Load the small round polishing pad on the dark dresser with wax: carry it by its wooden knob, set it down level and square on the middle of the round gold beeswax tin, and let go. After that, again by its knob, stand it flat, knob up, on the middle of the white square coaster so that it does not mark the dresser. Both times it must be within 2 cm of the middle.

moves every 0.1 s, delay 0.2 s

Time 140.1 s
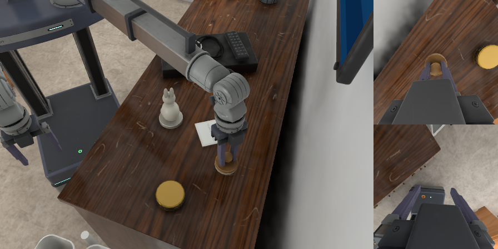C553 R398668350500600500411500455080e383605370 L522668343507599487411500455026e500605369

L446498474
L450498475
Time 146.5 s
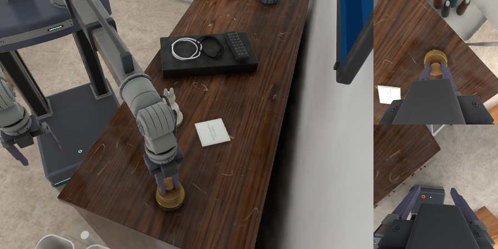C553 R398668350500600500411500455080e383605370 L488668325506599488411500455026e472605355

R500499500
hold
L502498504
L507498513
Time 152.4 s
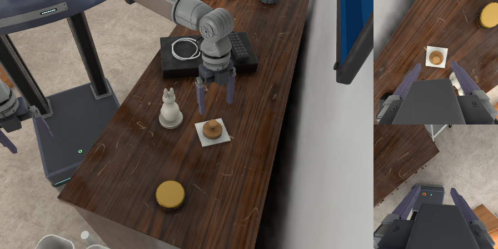C553 R398650350500600500411500455080e383586370 L520649381507599487411500455080e497586406

R499484500e500485500 L499484500e500485499
hold
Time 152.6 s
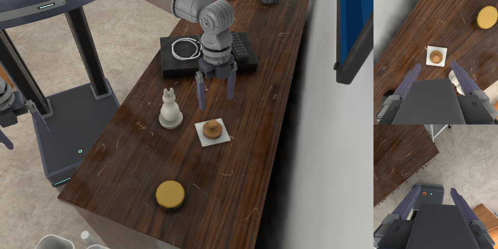C553 R398645350500600500411500455080e383581370 L520644381507599487411500455080e497581406

L500499500
hold
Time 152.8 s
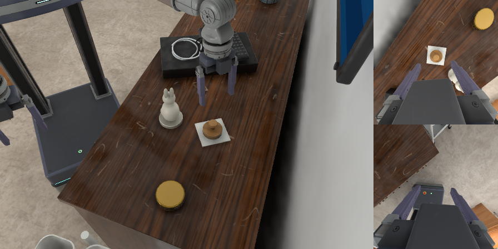C553 R398642350500600500411500455080e383579370 L520642381506599488411500455080e497579405

hold
hold
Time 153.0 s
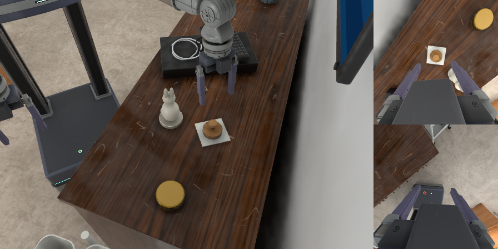C553 R398642350500600500411500455080e383580370 L520642381506599488411500455080e498580405

hold
hold
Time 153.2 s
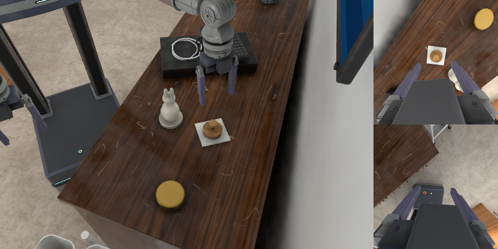C553 R398642350500600500411500455080e383580370 L520642381506599488411500455080e498580405

hold
hold
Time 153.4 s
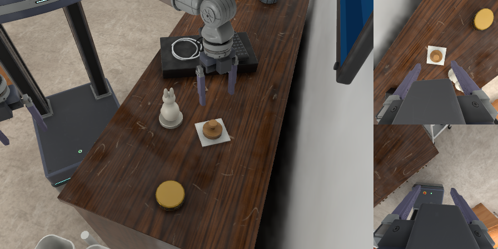C553 R398642350500600500411500455080e383580370 L520642381506599488411500455080e498580405

hold
hold
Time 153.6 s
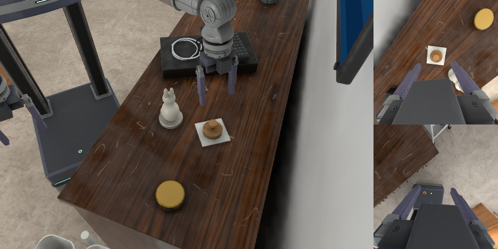C553 R398642350500600500411500455080e383580370 L520642381506599488411500455080e498580405

hold
hold
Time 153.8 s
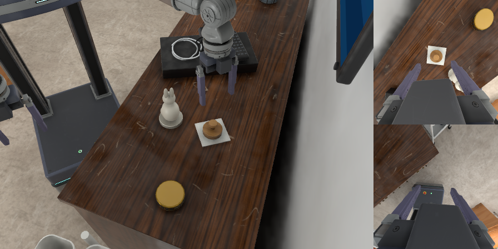C553 R398642350500600500411500455080e383580370 L520642381506599488411500455080e498580405

done
